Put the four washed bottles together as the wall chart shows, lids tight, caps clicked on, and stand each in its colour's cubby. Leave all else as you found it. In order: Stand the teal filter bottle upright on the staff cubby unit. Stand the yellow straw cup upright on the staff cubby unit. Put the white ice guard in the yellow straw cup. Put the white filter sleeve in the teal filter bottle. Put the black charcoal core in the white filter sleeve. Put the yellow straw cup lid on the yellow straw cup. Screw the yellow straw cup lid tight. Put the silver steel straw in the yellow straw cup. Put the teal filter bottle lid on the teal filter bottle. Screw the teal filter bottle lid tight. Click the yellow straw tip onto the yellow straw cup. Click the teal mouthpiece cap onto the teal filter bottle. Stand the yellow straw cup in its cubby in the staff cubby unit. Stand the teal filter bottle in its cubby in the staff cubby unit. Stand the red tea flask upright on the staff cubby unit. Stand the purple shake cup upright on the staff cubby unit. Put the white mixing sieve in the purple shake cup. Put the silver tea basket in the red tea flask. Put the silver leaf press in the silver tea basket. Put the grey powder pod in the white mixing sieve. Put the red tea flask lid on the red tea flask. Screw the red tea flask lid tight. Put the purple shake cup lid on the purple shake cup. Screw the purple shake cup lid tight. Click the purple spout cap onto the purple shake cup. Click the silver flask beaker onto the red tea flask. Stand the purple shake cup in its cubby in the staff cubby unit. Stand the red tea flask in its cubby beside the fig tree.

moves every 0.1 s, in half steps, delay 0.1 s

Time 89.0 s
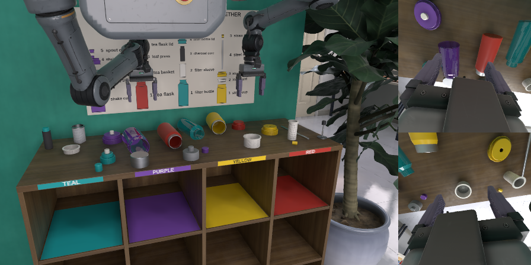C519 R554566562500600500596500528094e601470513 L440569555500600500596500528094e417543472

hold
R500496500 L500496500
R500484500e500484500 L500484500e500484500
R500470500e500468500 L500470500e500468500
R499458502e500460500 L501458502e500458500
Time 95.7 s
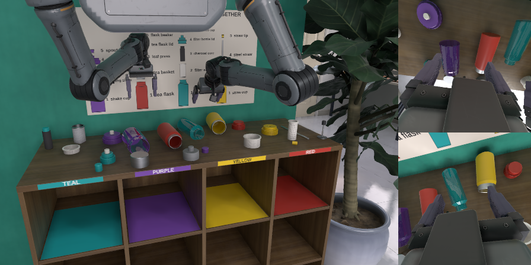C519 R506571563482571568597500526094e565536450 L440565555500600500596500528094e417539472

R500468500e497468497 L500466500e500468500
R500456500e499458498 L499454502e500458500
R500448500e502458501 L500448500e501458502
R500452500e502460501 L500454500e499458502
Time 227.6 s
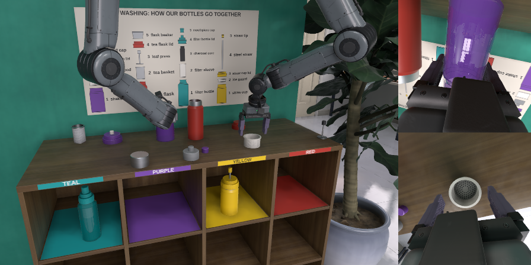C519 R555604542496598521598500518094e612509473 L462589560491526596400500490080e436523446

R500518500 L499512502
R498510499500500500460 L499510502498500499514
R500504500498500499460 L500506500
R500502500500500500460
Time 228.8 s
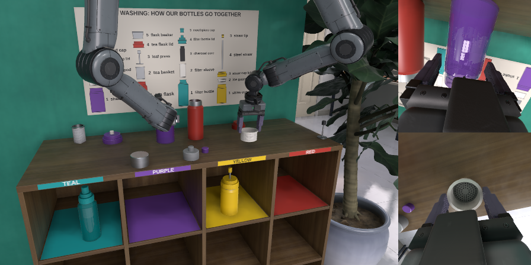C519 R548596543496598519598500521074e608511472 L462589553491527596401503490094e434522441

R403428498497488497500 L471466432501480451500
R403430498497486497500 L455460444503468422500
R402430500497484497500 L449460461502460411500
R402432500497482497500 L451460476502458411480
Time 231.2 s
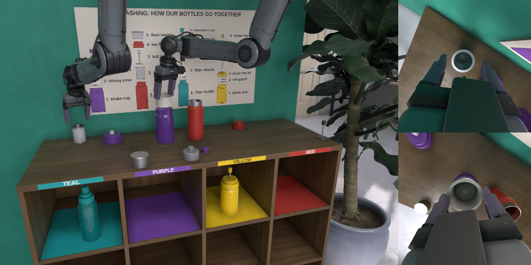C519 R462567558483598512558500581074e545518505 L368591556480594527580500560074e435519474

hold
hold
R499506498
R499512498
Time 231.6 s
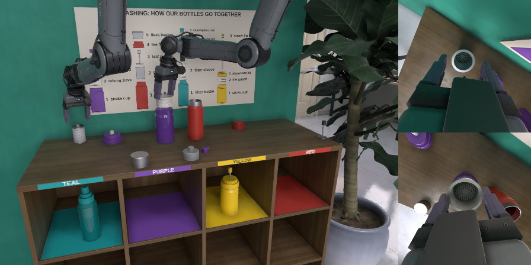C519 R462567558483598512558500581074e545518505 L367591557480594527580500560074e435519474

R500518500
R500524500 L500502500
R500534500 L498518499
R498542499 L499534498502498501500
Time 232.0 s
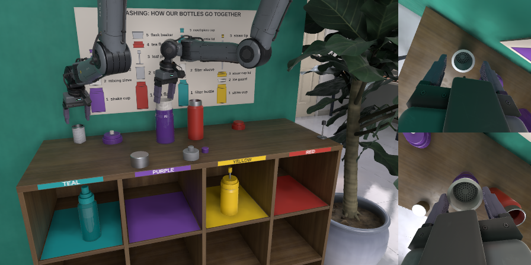C519 R462573558483598512558500581074e546518507 L367593557480594527580500560074e434519474

R500536500 L501532498
R502522501500500500512 L500522500500500500460
R500510500 L498510499500500500460
L500502500500500500460
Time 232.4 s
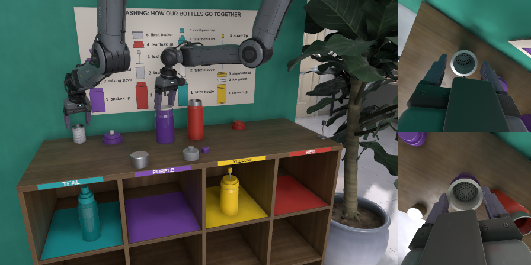C519 R462578558483598512558500581077e548518509 L367598557479594528580500560074e434518475

R501500498
hold
hold
hold
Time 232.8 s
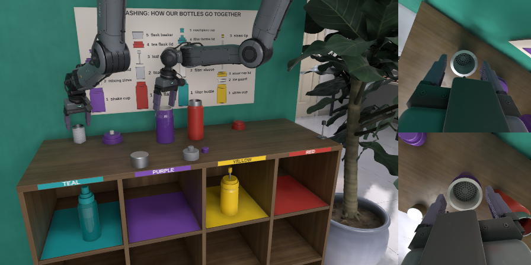C519 R462578558483598512558500581086e548518509 L367598557479594528580500560058e434518475

L500500500500500500460
R502496501499502502500 L502494499500500500490
R510474501499512504500 L515466500500504500490
R529452502498528506500 L534436503498508499490
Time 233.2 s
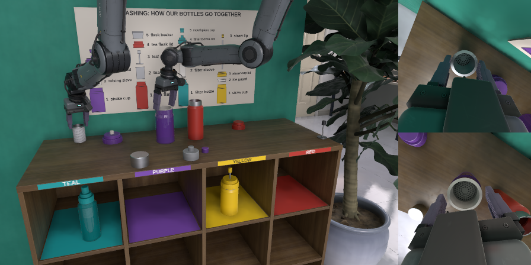C519 R463576558482598512561501579086e548518508 L368595556480594528580500559056e435519474

R564444501498546508500 L562422507498514499500
R599450501495558509460 L585424507498520499500
R617464497496556507460 L600430507496522499500
R622474495498550506460 L601430510496524499500
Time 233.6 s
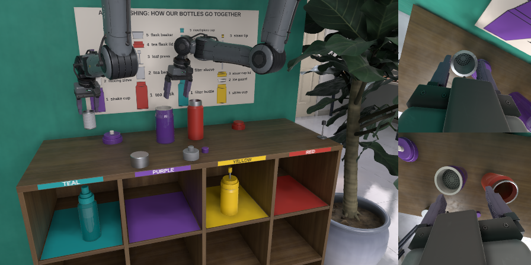C519 R482565558481597517586508550086e558523492 L386578558484594528588501548056e443522466

R622482493499542504500 L603432510499524498500
R624490489499536502500 L607440509499524498500
R624496487502532501464 L609444510498526499500
R626500487502528499500 L611446510498526499500
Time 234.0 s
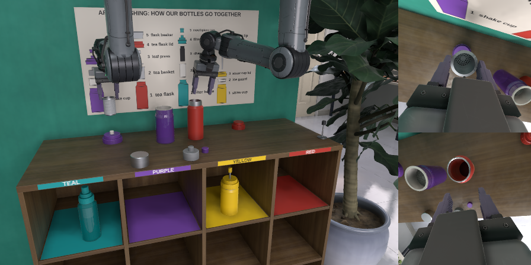C519 R509562556484596522597511523046e572523475 L409564560490595530595501531056e446523459

R626504487503526497500 L616452509499526498500
R622508486503526497500 L615456511499528498500
R624512487503524497500 L619462512501528498500
R623516484504524495500 L620466510500528500500
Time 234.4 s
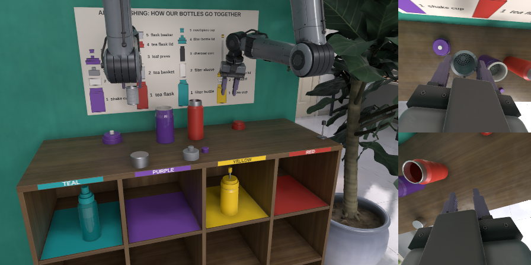C519 R537564553491596526600509504036e579519458 L435554563497595531599500511056e447523458

R623520484506524493500e539474451 L620472509500528500500
R624522487506522493500e541472456 L622478511502528499500
R624526489506522493500e549468460 L623486512502530499500
R622528488508524492500e560464465 L623492512502530499500
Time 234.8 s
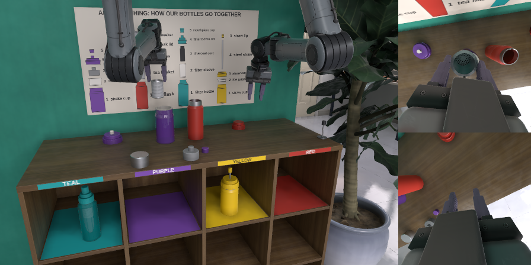C519 R564569550500595531599504487036e587512447 L462549565503595532599500489056e448523461

R623530491509524490500e566462471 L623500512502528499500
R624532493509524490500e562462478 L622506509502528499500
R623534497513524491500 L611512510502526499500
R622536501513524489500 L595516508504522499500
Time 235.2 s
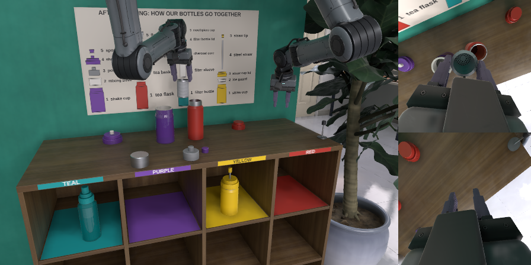C519 R591576549512592537595500469036e600505442 L488551567510594532595500468056e453522467

R620536509516526486500 L555510505502512499500
R620538517521528485500 L516502502
R617536526523530486500
R614532538527532485500
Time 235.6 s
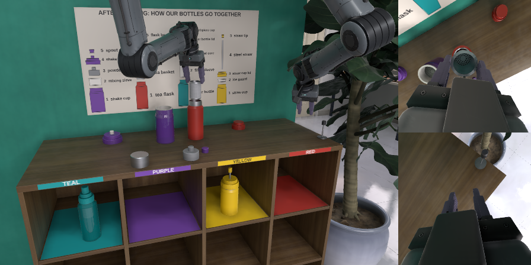C519 R618584553530584546586497449036e604503444 L496552568513594532593500463056e456521468

R600526551530530483500e495530546
R579518553527526487500
R542508535517516492500
hold
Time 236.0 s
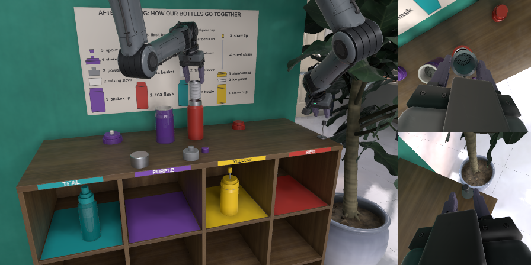C519 R636588562546571553575500434036e602509453 L495552568513594532593500463056e455521468

hold
R498500501
L500500500
L499506502
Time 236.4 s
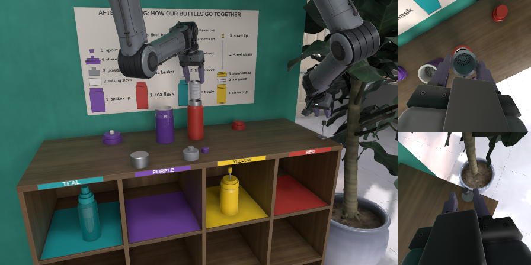C519 R636588562547571553575500434036e602509453 L495552568513594532593500463056e455521468

L499512504
L501518504
R501504502 L501526502
R507516510 L500540500
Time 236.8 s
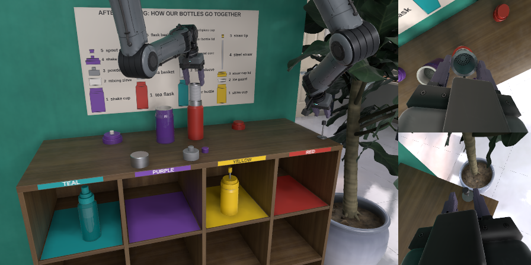C519 R636588563547571553575500434036e602510453 L495556569513594532593500463056e456521468

R516526519 L498552499
R519528522 L500556500
R517524519 L501552498
R513518514 L501540498
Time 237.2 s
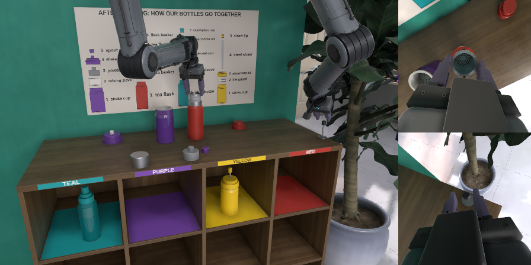C519 R640594567547571553575500434036e602512460 L495568569513594532593500463056e456522467

R508512508500500500464 L500524500500502500512
R503506505 L500510500
hold
hold
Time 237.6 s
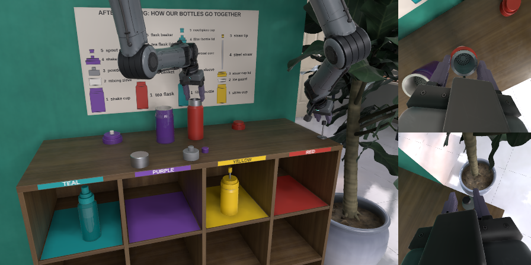C519 R641596568547571553575500434026e602513462 L495571569513594532593500463068e456522466

hold
hold
R498496499 L499498498
R483470495501498498500 L499484483
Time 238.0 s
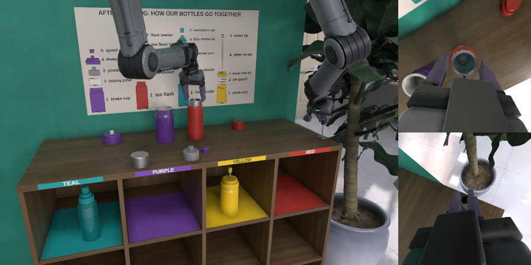C519 R640595568547571553575500434016e602512461 L495571568513594532593500463068e456522466

R463444492501494496500 L498474462498504501471
R429442486499492496500e501484459 L494490424495510505500
R402448485500488494500 L492516394495512505500
R391454482500484492500 L489534385493514504500
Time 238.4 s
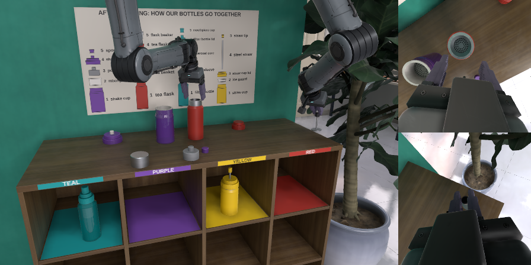C519 R626583566546569556579497439016e602509453 L494569553512595529590501457057e450524455

R389454481500482492500 L490544387493514504500
R387454487500480494500 L494554395493512504500
R385458487500478494500 L492564396493512504500
R385460489500476494500 L494570403493512502500
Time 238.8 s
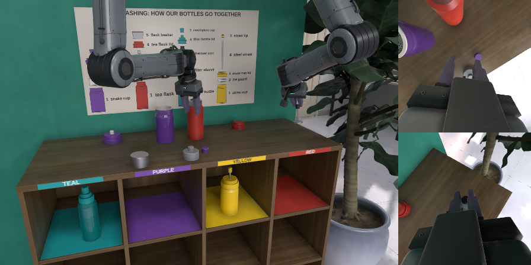C519 R601573562540567562587493452016e597509447 L493581529512597522586501448039e441523438

R382462490498470493500e481502493 L493574407493512502500
R379464493495464495500e492502498 L493572421495510503500
R378464499493458496500 L494562438496508501500e488490468
R377464503492450498500 L497536466e500494479
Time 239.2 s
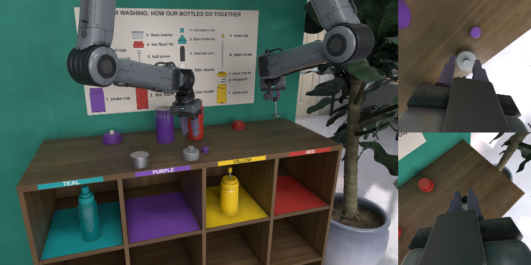C519 R574565560525568569597488477016e595509446 L491597511512598517581500442039e436520429

R378464507492444500500 L501510488e500498492
R376462511491440502500 Le501500498
R376460513490440506500
R378460514492446508500
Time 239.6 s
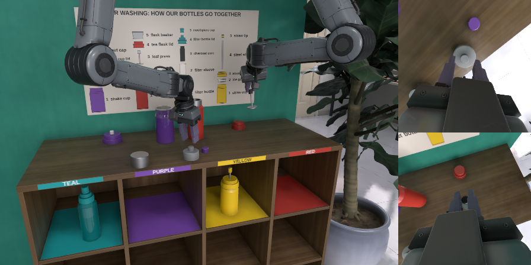C519 R547557562494573568597488521016e600510453 L491598510512598517581500442039e436520428

R380462514493452509500
R378468514495458509500
R377472518497464510500
R376480521499470510500
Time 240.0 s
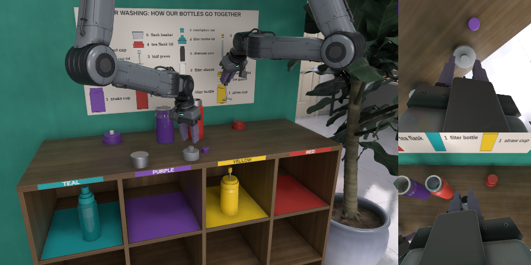C519 R520549565469574560586495551016e597516465 L491598510512598517581500442039e436520428

R380492522501476511500
R390502521502480509500
R409508520500486506500
R449506513
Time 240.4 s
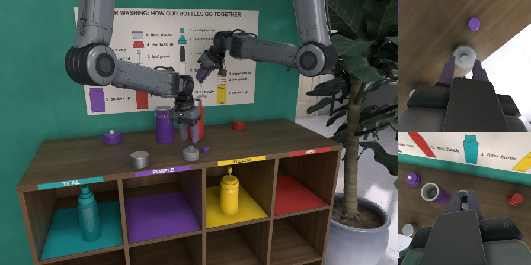C519 R496549569456571555577499564016e583521475 L491598510512598517581500442039e436520428

R482502503499498502500
hold
hold
R502508501
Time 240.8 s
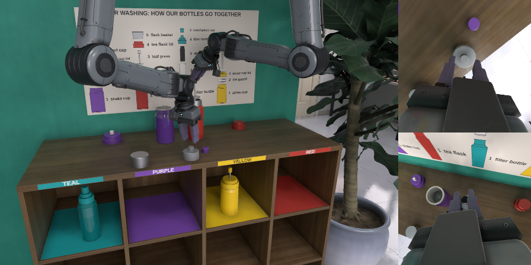C519 R494549570454571554576500564016e581522476 L491598510512598517581500442039e436520428

R504514501501500502500
R504520501
R502528501 L500502500
R500542500 L502516501
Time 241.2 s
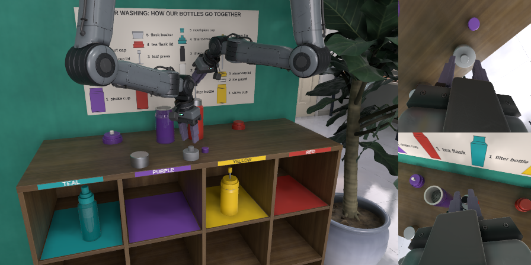C519 R494554570454570554576501564016e582522475 L491598510512598517581500442039e436520428

R500554500 L502530501
R500558500 L502532501
R501556498 L500526500
R501542498 L500518500
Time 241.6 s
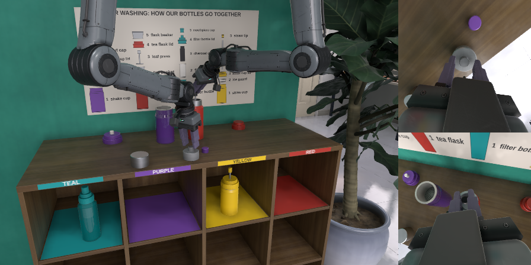C519 R494566570454570554576501565016e582522475 L492604510512598517581500442039e437520429

R502526501500500500514 L500512500500500500461
L499506502
R500502500
R500500500
